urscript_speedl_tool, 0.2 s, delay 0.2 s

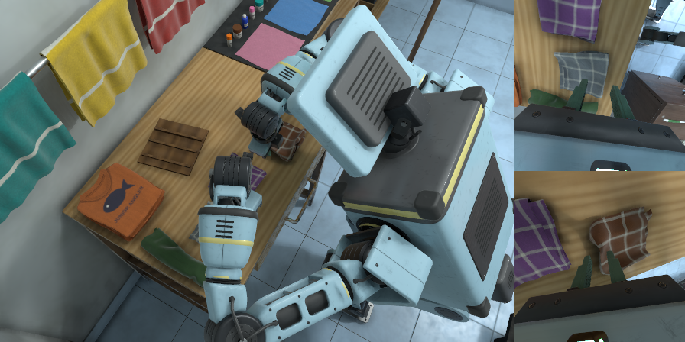R 23 958 602, 14 96 23, 46 -27 84, 28. L -60 886 365, 0 100 0, 86 1 -52, 42. Base. Camera 1811, -1 88 48, 100 2 0

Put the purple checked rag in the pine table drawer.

speedl(in_tool([-0.009, 0.026, -0.054, 0.27, 0.01, 0.00]), a=5) # right
rq_move(190) # right
speedl(in_tool([0.000, 0.000, 0.000, 0.00, 0.00, 0.00]), a=5) # left
rq_move(157) # left
set_base([0.000, 0.000, 0.00])
